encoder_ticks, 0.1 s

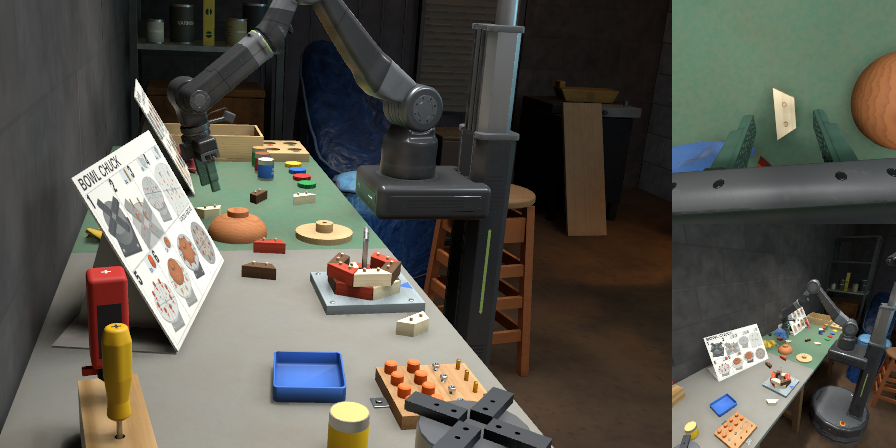R joints -15 55 74 -1 67 -5, 578 68 86, -25 -9 -97, -35 94 0, 56. Torso joints 475. Base. Camera 659 1884 527, -21 -94 -28, -98 20 5
1875,2672,2885,2032,2806,1997,56,475,0,0,2048

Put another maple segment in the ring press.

1875,2705,2886,2032,2773,1998,48,475,0,0,2048
